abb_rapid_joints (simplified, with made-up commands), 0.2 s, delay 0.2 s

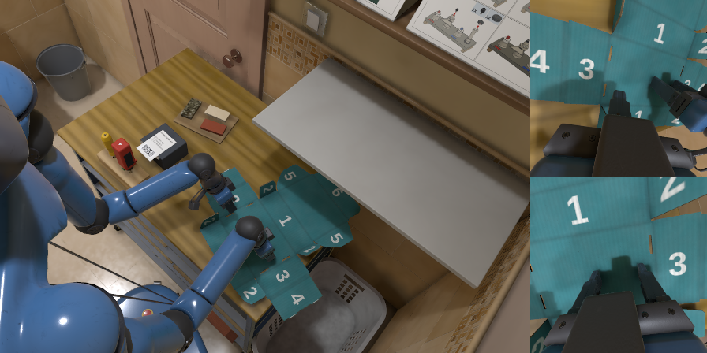R joints -28 12 81 -7 -78 24, 520 -13 18, 28 2 -96, 7 -100 0, 66. L joints -3 -2 106 15 -87 9, 480 138 70, 27 -26 -93, 4 -96 29, 0. Torso joints 775. Base. Camera 212 -401 1241, 31 43 -85, 87 -49 7
T_ROB_R: MoveAbsJ [-27.7,11.6,81.5,-6.7,-78.2,24.4], v10, fine, tool0;
T_ROB_R: g_MoveTo 66.1;
T_ROB_L: MoveAbsJ [-3.0,-1.7,105.8,14.5,-87.4,9.2], v10, fine, tool0;
T_ROB_L: g_MoveTo 0.0;
Set_torso [774.7];
Set_base [0.0,0.0,0.0];

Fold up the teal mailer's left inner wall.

T_ROB_R: MoveAbsJ [-27.6,11.9,79.2,-6.5,-76.5,24.5], v50, fine, tool0;
T_ROB_L: MoveAbsJ [6.2,4.5,99.3,10.6,-90.6,-0.9], v300, fine, tool0;
T_ROB_L: g_MoveTo 0.5;
Set_torso [773.9];
Set_base [-0.2,0.2,0.0];
